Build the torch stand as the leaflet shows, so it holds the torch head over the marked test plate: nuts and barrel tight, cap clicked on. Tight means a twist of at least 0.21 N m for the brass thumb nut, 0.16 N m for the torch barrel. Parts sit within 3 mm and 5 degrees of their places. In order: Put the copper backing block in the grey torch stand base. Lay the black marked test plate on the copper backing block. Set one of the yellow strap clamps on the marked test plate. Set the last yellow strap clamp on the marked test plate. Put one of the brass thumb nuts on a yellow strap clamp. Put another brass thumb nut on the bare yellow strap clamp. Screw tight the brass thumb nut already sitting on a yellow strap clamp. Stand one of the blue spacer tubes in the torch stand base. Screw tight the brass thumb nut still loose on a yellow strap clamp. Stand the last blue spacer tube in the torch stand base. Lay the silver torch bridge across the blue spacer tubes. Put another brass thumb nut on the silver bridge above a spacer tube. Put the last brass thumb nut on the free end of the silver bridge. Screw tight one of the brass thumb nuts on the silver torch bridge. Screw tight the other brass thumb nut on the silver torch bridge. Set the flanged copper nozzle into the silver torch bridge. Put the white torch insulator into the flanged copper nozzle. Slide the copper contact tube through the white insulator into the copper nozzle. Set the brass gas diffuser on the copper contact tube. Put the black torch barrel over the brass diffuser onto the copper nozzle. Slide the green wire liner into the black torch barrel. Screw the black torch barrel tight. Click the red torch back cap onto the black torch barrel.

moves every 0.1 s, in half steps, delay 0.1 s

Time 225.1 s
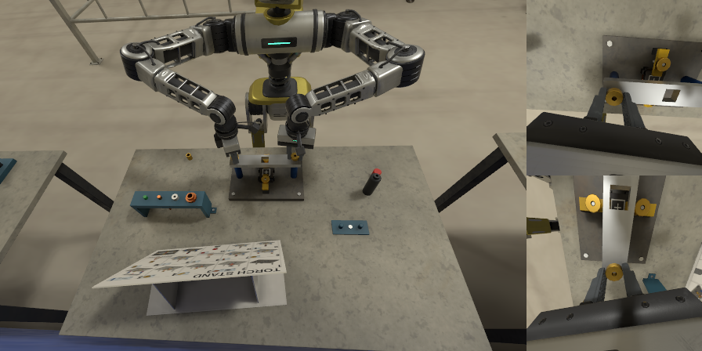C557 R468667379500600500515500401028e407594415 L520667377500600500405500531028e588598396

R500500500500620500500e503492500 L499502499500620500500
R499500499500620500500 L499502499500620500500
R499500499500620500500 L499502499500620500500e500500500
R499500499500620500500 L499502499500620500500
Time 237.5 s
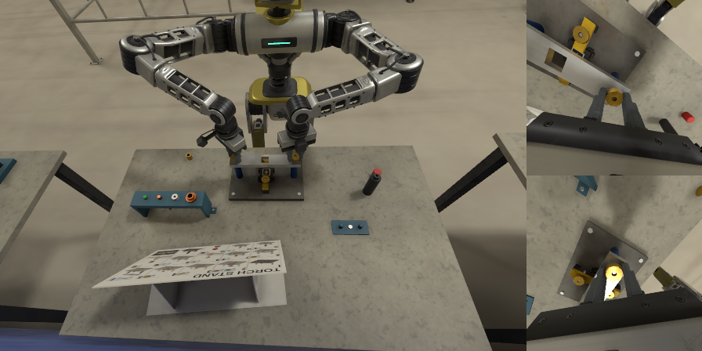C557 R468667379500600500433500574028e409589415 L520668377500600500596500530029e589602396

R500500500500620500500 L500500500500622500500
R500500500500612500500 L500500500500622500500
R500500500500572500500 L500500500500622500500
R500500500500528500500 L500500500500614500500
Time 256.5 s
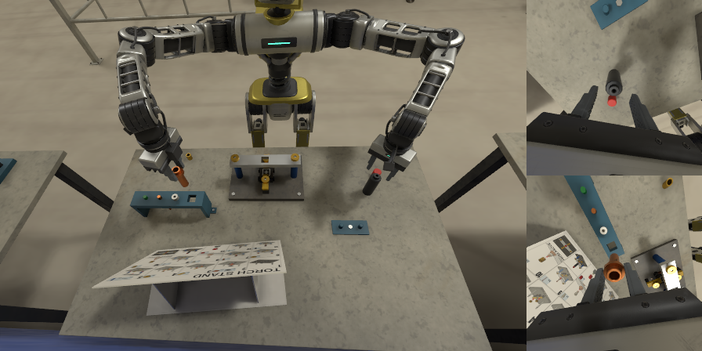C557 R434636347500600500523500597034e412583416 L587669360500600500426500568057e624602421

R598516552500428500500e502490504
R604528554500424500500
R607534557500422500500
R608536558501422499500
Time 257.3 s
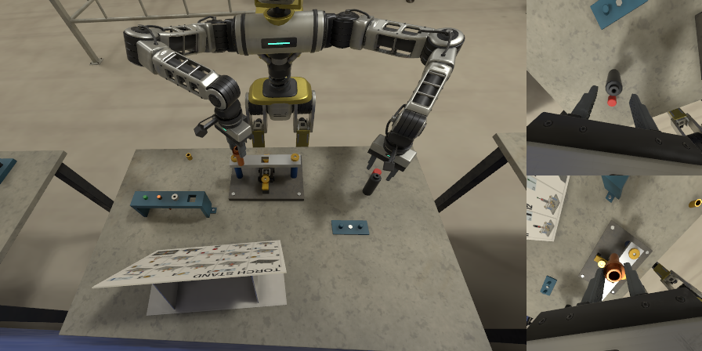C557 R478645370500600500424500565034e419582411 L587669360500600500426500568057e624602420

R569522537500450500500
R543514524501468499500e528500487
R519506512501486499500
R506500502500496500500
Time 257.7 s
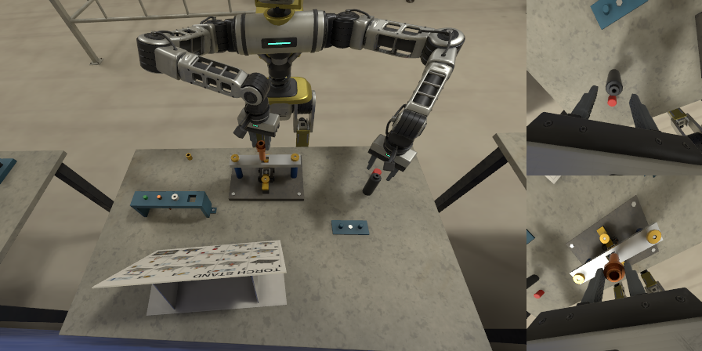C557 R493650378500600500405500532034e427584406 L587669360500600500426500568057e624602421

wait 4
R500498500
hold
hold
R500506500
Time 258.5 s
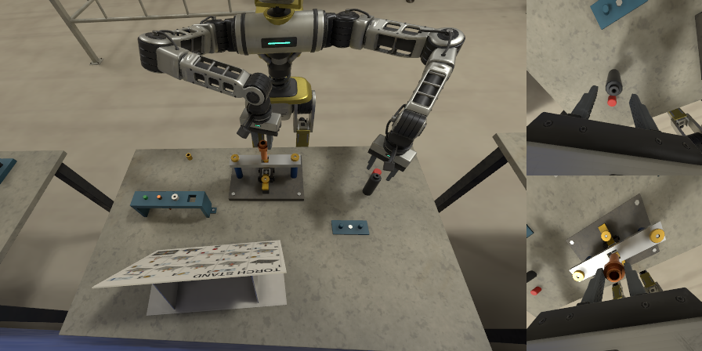C557 R494650378500600500405500530034e428584406 L587669360500600500426500568057e624602420

R501518499
R501534499
R500546500
R500554500
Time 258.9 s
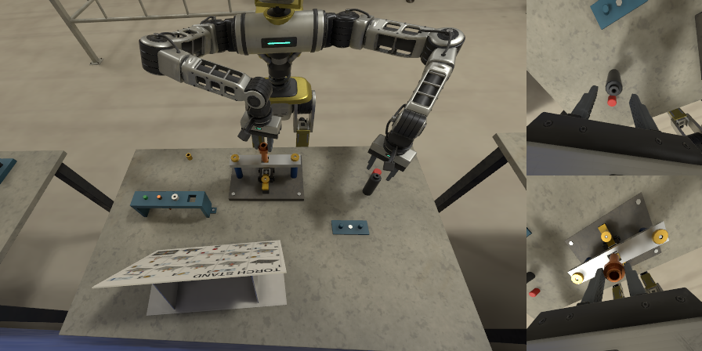C557 R494654378500600500405500530034e428586405 L587669360500600500426500568057e624602420

R500556500
R500542500
R501524501
R500514500
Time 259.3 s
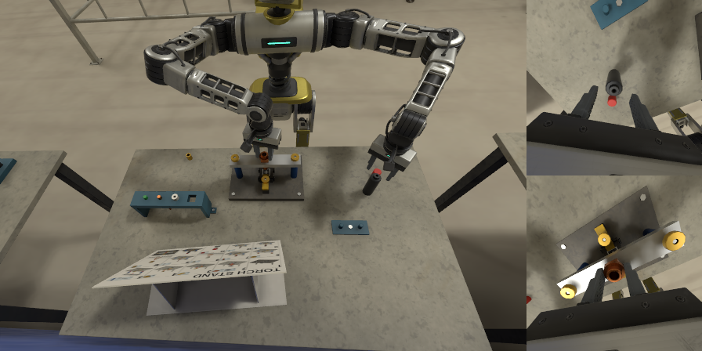C557 R494665378500600500405500530034e429591403 L587669360500600500426500568057e624602420

R499514499
R500508500
hold
R500498500
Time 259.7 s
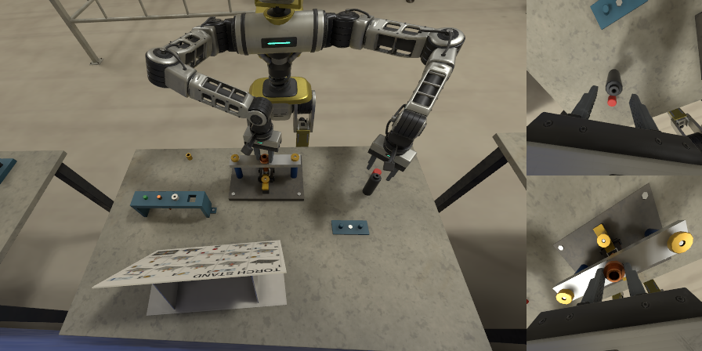C557 R494668378500600500405500530034e429592403 L587669360500600500426500568057e624602420

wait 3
R500500500500500500510
hold
hold
R500500500
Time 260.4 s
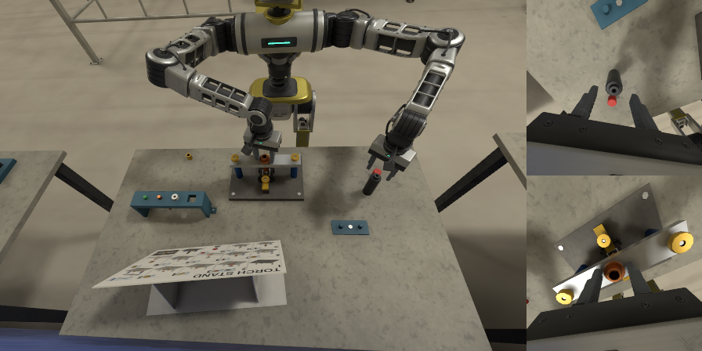C557 R494668378500600500405500530044e429592403 L587669360500600500426500568057e624602420

R500492500
R500476500
R488458495500506500500
R468446488500512500500
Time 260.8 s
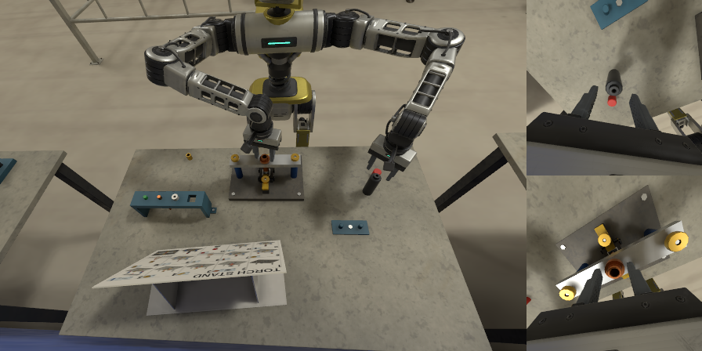C557 R494666378500600500405500530044e429591403 L587669360500600500426500568057e624602420

R442454475500522500500
R414478464500534500500
R397502457500540500500
R392514456500542500500e445506532
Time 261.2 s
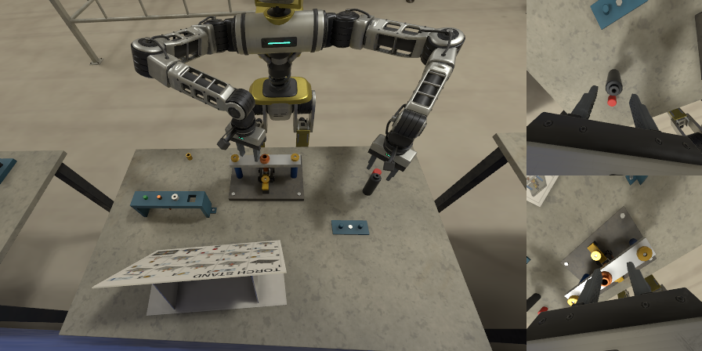C557 R479657372500600500413500549044e420588408 L587669360500600500426500568057e624602420

R392518456500542500500
R394518454500542500500
R392520456500542500500
R392520456501542501500
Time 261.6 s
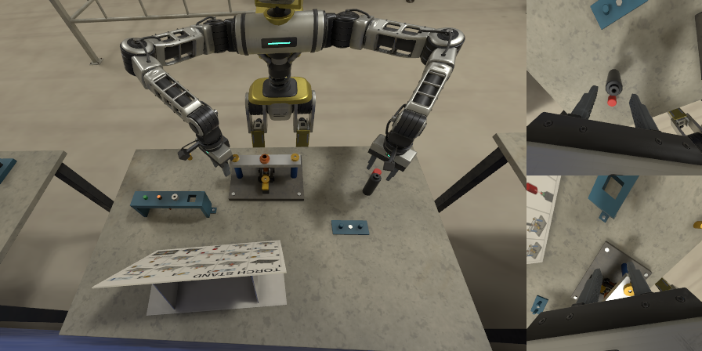C557 R456661362501600500432501573044e410591415 L587669360500600500426500568057e624602421

R394518454500542500500
R395518455499542501500
R397518457499542501500
R401516458500538500500
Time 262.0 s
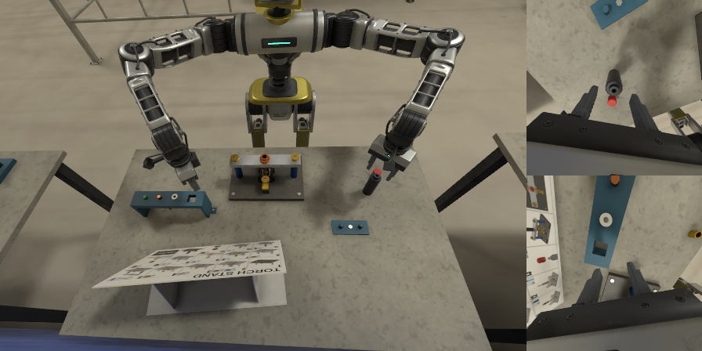C557 R433665353500600500458500591044e404595418 L587669360500600500426500568057e624602421

R419514465500532500500
R445510478499522501500
R471504488499512501500
R490502494
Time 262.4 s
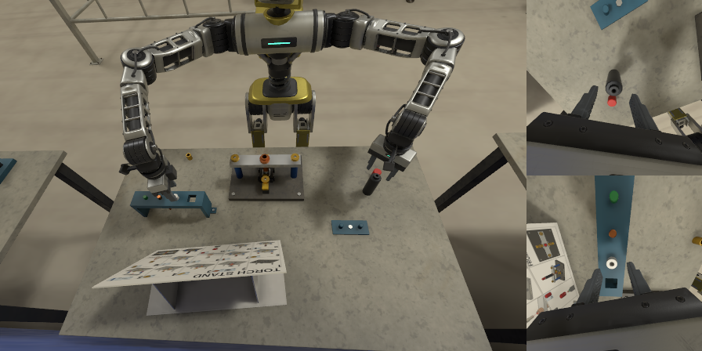C557 R418668347501600500478500597044e405599417 L587669360500600500426500568057e624602421

hold
R501500499
hold
hold
R503512497
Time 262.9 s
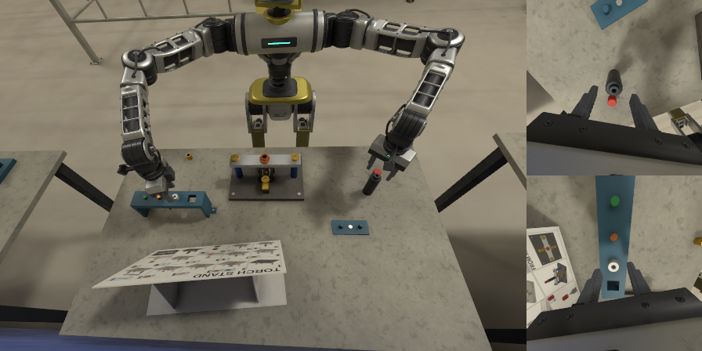C557 R417668346500600500479500598044e405599416 L587669360500600500426500568057e624602421

R504526496
R503532497
R501528499
R500518500
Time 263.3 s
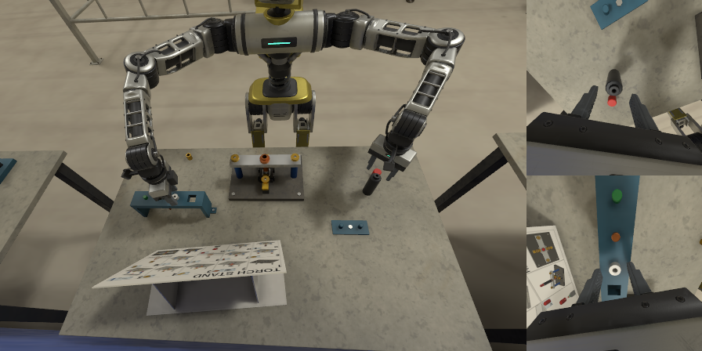C557 R418673346500600500478500598044e406601415 L587669360500600500426500568057e624602421

R500508500
hold
hold
R500500500500500500460
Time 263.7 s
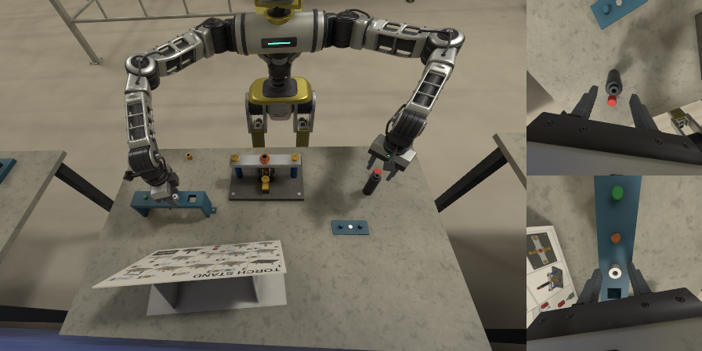C557 R418675346500600500478500598044e406603415 L587669360500600500426500568057e624602421

R500500500500500500460
R500500500500500500473
hold
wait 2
R500484500
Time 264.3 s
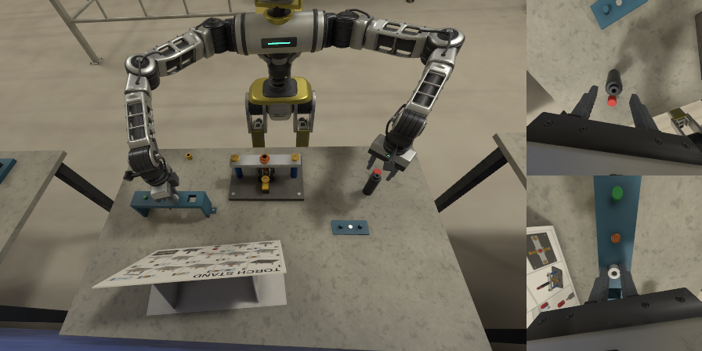C557 R418675346500600500478500598019e406603415 L587669360500600500426500568057e624602421

R500464500e499476504
R503432500
R510406504500498500500
R528398514501488501500
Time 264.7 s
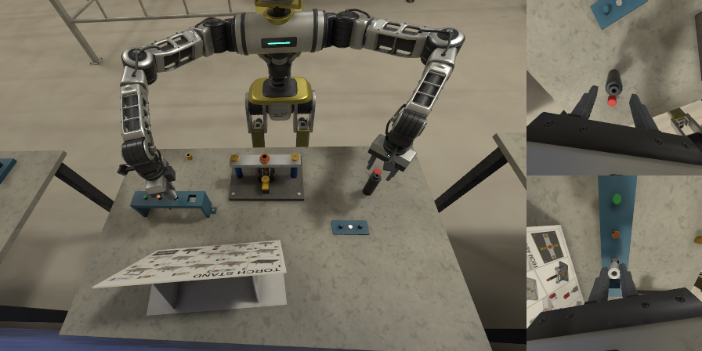C557 R418664346500600499478501598019e406598416 L587669360500600500426500568057e624602421

R551406524501478501500
R577430533500470500500
R596454542501462499500
R603470546501458499500
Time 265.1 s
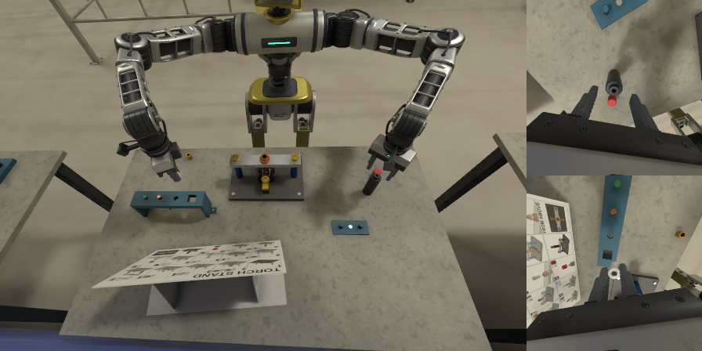C557 R428648350500600499465501594019e405589419 L587669360500600500426500568057e624602420

R608478547500458500500
R611488547500458500500e523478489
R611496547501456499500e532478482
R608506547503456500500e533490478
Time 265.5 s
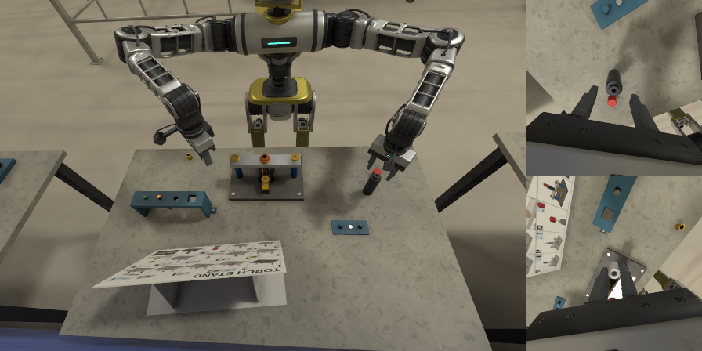C557 R454643361500600499434500576019e408585418 L587669360500600500426500568057e624602420

R608514547501456499500e538498472
R608522547501458499500e546498469
R605526545500458500500
R599534542500460500500
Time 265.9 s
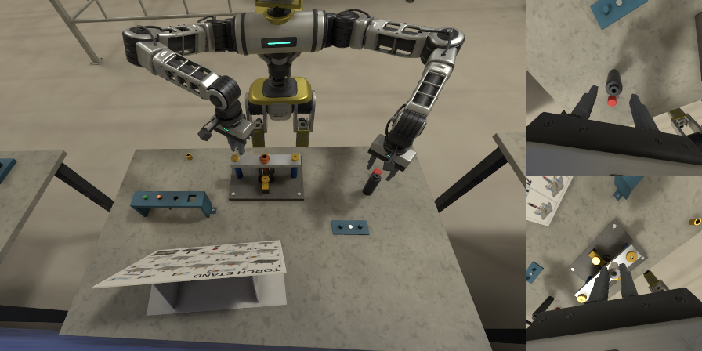C557 R474645370500600500416500554019e416583412 L587669360500600500426500568057e624602420

R586540539500466500500
R558538528500478497500
R531532514500488497500
R510518504
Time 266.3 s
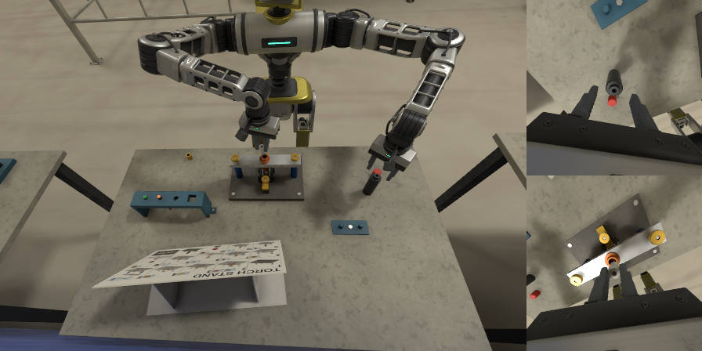C557 R493654378500600500405500531019e427585406 L587669360500600500426500568057e624602420

hold
R499500499
hold
hold
hold
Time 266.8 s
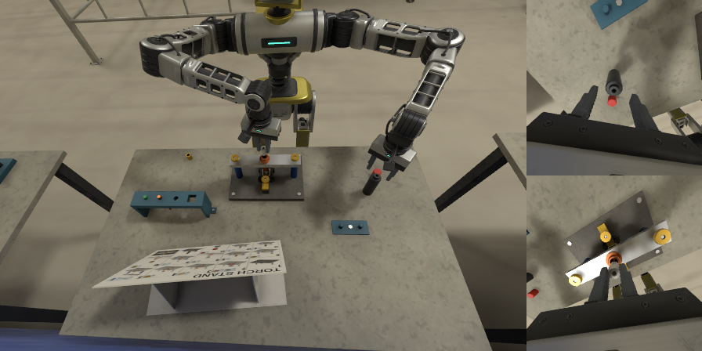C557 R494656378500600500405500530019e428586405 L587669360500600500426500568057e624602420

hold
R500510500
R501520499
R501528499
R500530500
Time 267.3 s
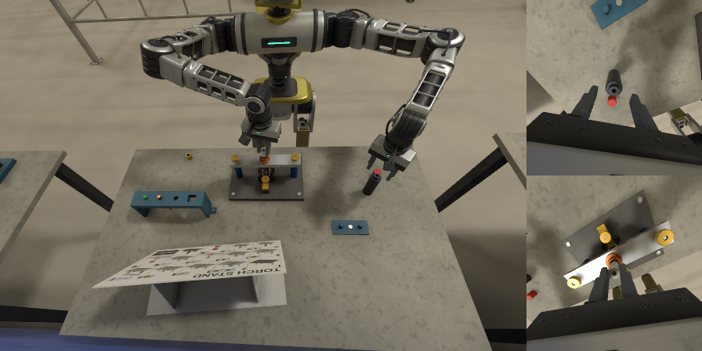C557 R494658378500600500405500530019e428587405 L587669360500600500426500568057e624602420

R500528500
R500520500
R500512500
hold
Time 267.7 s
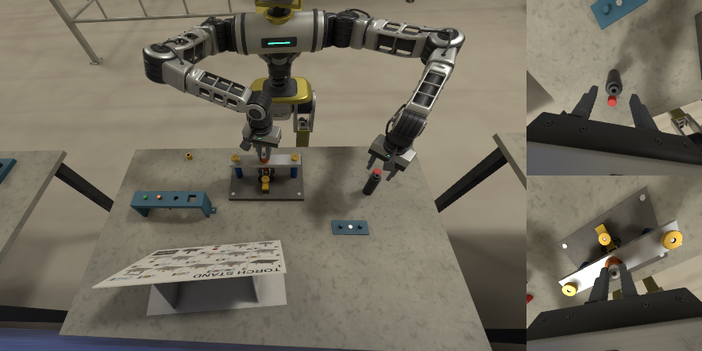C557 R494664378500600500405500530019e428590404 L587669360500600500426500568057e624602421

hold
R500500500500500500511
hold
hold
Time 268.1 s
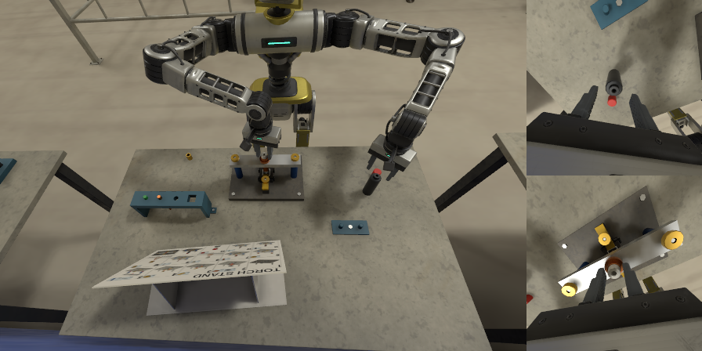C557 R494664378500600500405500530030e428590404 L587669360500600500426500568057e624602420

R500500500
R500498500
R496482499
R487464494500506500500
R454454483500520500500
R416454471501534501504
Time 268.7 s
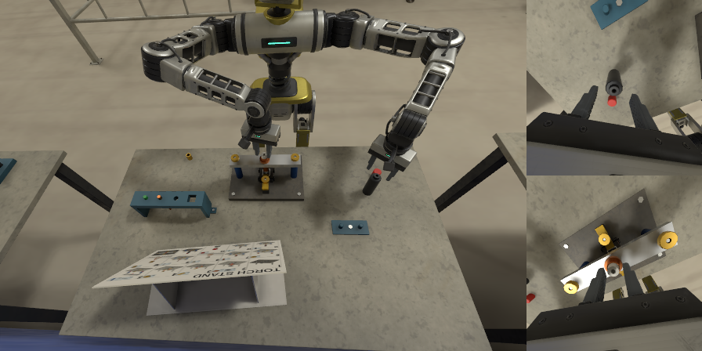C557 R493660378500600500405500532030e427589405 L587669360500600500426500568057e624602420

R391464463500544500500e435484541
R383478458500550500500
R380486458500552500500
R377494458501552501500
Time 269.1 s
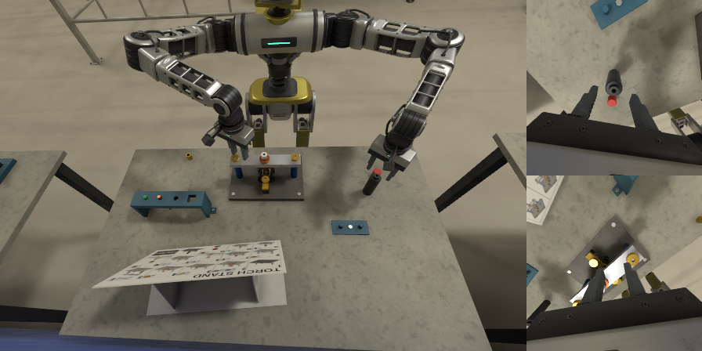C557 R475653372500600500416501555034e414586413 L587669360500600500426500568057e624602421

R375500457501550501500
R378508457500550500500
R380516458499550501500
R380524458500550503500e482514514
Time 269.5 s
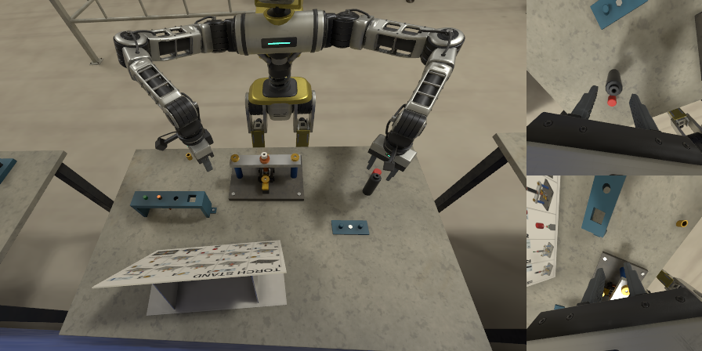C557 R445652361501600500447500585034e404589420 L587669360500600500426500568057e624602421

R380530458499550501500e489518504
R383534458499550501500e496522496
R388540460500546500500
R400544462500542500500
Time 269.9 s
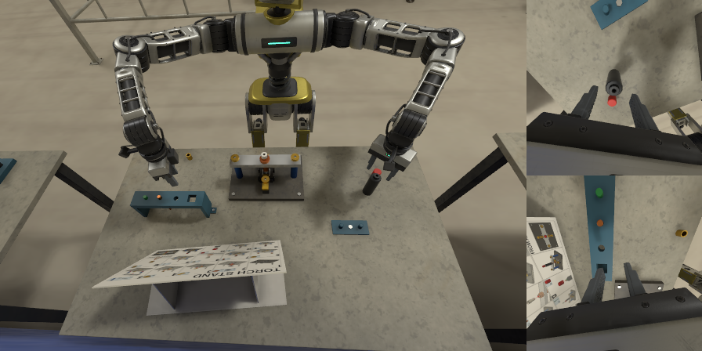C557 R419658353500600500482500598034e401593422 L587669360500600500426500568057e624602421

R432544474499528501500
R465538485499514501500
R490522494499506501500
R500508497
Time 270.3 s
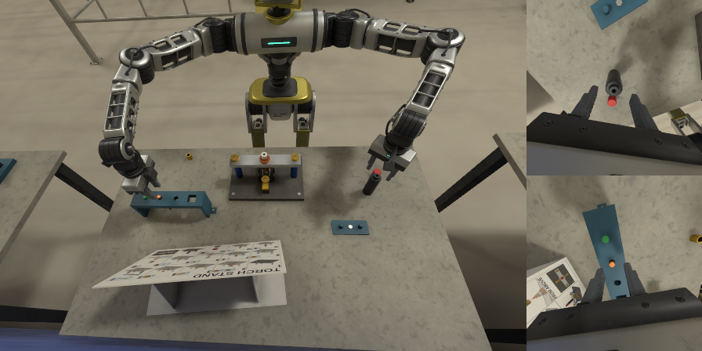C557 R404666348500600501503499600034e403599418 L587669360500600500426500568057e624602420

hold
hold
hold
R503512497
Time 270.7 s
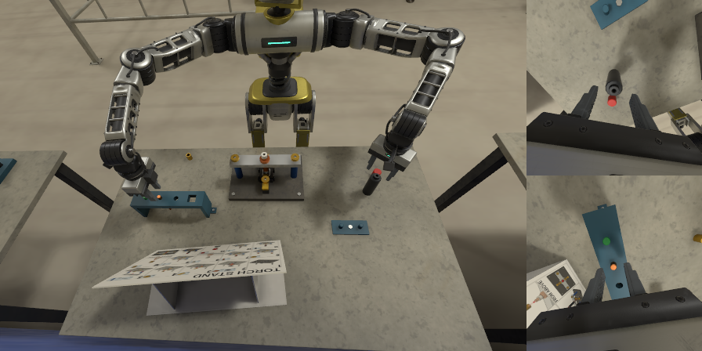C557 R403668347500600500505500600034e403600418 L587669360500600500426500568057e624602420

R504526496
R504532496
R501530499
R500518500
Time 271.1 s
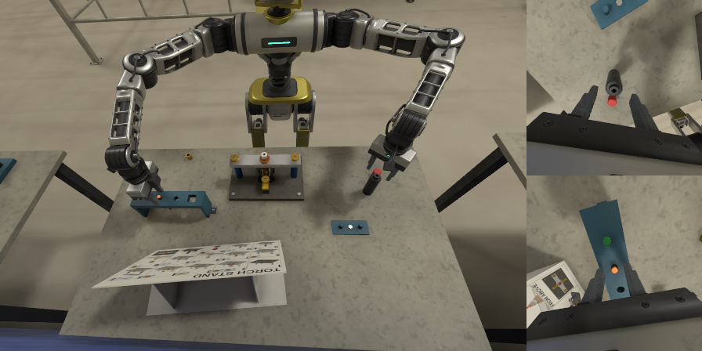C557 R404673346500600500505500600034e404602417 L587669360500600500426500568057e624602420

R500508500
hold
hold
R500500500500500500465
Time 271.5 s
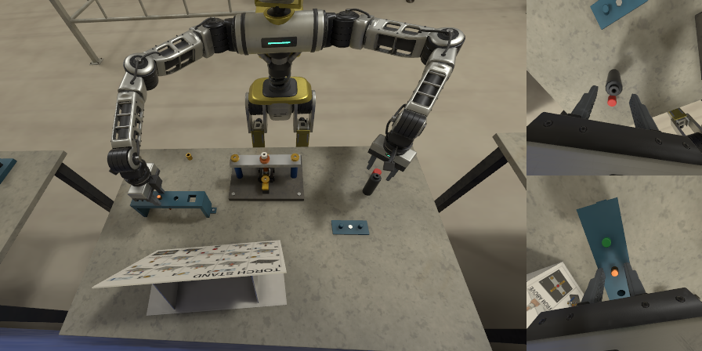C557 R404675346500600500505500600034e404603417 L587669360500600500426500568057e624602420

hold
hold
hold
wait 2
R500480500
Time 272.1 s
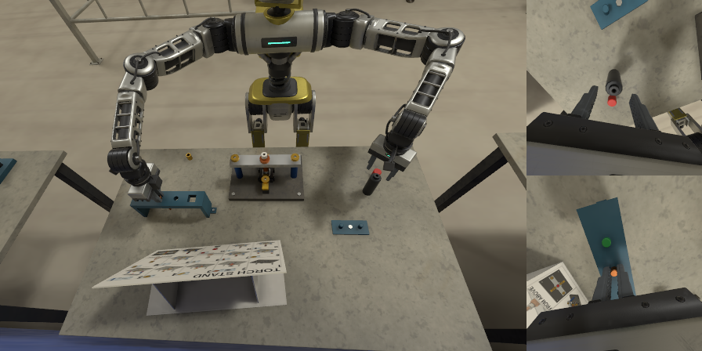C557 R404675346500600500505500600011e404603417 L587669360500600500426500568057e624602420

R500456500
R500420500
R500392500
R501376501
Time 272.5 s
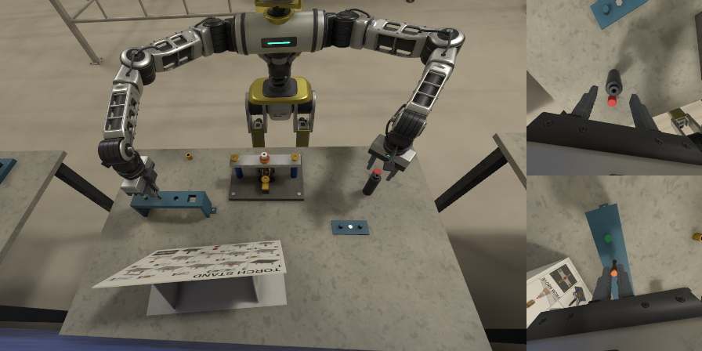C557 R404666346500600500505500600011e404599418 L587669360500600500426500568057e624602420

R509376502500496500500
R530388511500488500500
R558408522500478500500e504450514
R588444533500466500500
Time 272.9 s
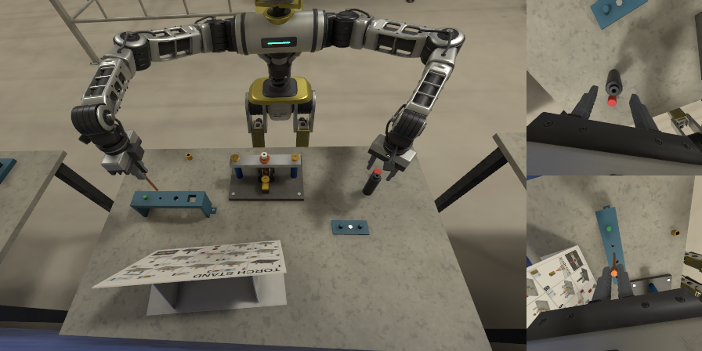C557 R407640347500600499501501600011e404589420 L587669360500600500426500568057e624602420

R612478540501456499500
R619498544503452500500
R622504543501452499500
R625504543500452500500
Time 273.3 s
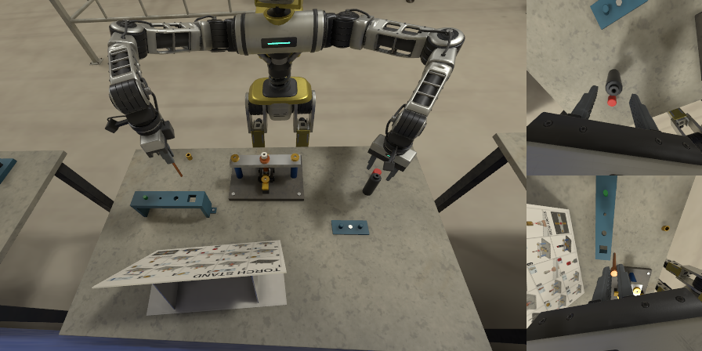C557 R432633356499600500467500594011e404583423 L587669360500600500426500568057e624602420

R626504545500452500500e523484486
R623506545501452499500e531482480
R623506545501452499500
R623504545501452499500
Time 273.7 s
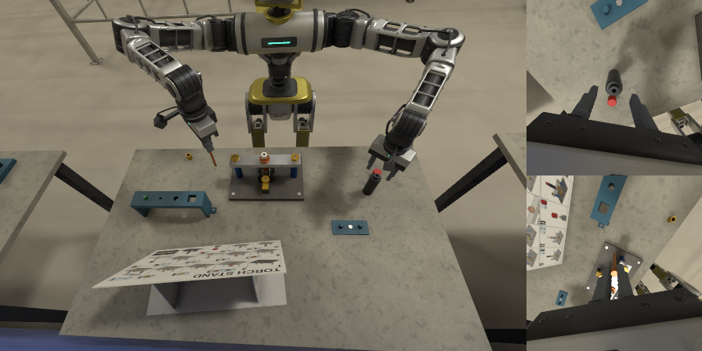C557 R455634364499600499440500580011e409580420 L587669360500600500426500568057e624602420

R622504543501452499500
R617504542501454499500
R609504540500458500500
R584502532499466499500
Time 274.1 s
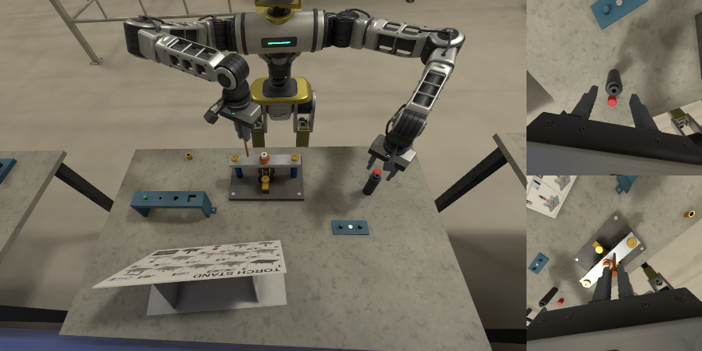C557 R484635375499600500414499551011e420577413 L587669360500600500426500568057e624602420

R555502519500478497500
R525502508501490499500
hold
hold
